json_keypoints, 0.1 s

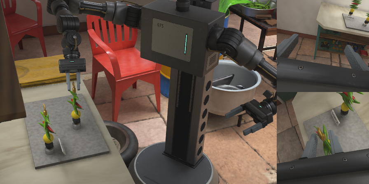R 600 -184 217, 52 50 -69, 70 -72 0, 28. L 397 458 195, 80 -52 -30, -55 -83 -5, 110. Camera 1588 829 1040, -70 -49 -52, -58 81 2
{"right": {"points": [537.7, -244.6, 300.6, 582.9, -167.0, 217.4, 616.2, -201.3, 217.3]}, "left": {"points": [300.4, 520.4, 231.0, 360.8, 404.3, 192.3, 432.6, 512.5, 198.2]}}

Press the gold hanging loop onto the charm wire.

{"right": {"points": [519.6, -265.0, 316.8, 565.2, -187.3, 234.1, 598.6, -221.6, 234.1]}, "left": {"points": [300.2, 520.4, 231.0, 360.7, 404.3, 192.3, 432.5, 512.6, 198.2]}}
